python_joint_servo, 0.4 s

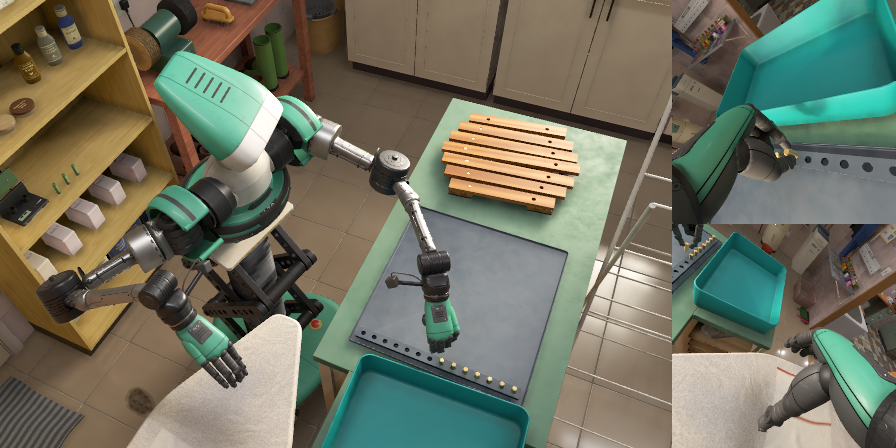R joints 106 110 -67 130 -85 82 -158, 346 -398 271, 0 0 -100, 100 0 0, 96, tips 15 -12 123, 21 106 124, 4 106 125, -12 107 122, -28 104 102. L joints 84 14 -73 60 75 -58 -3, 647 -22 87, 0 -1 -100, -70 71 -1, 1, tips 15 -35 125, 16 -58 126, 6 -44 71, -10 -40 63, -21 -39 57. Torso joints 263. Base. Camera 964 -693 1449, -42 48 -77, 79 60 -6
right.servo_j([1.851, 1.916, -1.172, 2.267, -1.482, 1.436, -2.765])
right.gripper.move(0.096)
right.move_thumb(0.015, -0.012, 0.123)
right.move_index(0.021, 0.106, 0.124)
right.move_middle(0.004, 0.106, 0.125)
right.move_ring(-0.012, 0.107, 0.122)
right.move_little(-0.028, 0.104, 0.102)
left.servo_j([1.459, 0.251, -1.274, 1.044, 1.305, -1.018, -0.053])
left.gripper.move(0.001)
left.move_thumb(0.015, -0.035, 0.125)
left.move_index(0.016, -0.058, 0.126)
left.move_middle(0.006, -0.044, 0.071)
left.move_ring(-0.010, -0.040, 0.063)
left.move_little(-0.021, -0.039, 0.057)
torso.move(0.263)
base.move(0.000, 0.000, 0.000)

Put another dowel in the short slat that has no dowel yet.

right.servo_j([1.852, 1.907, -1.165, 2.276, -1.485, 1.445, -2.749])
right.move_ring(-0.013, 0.107, 0.122)
left.servo_j([1.455, 0.263, -1.270, 1.054, 1.308, -1.017, -0.057])
left.gripper.move(0.000)
left.move_thumb(0.015, -0.039, 0.124)
left.move_index(0.016, -0.055, 0.125)
base.move(-0.001, 0.023, 0.031)
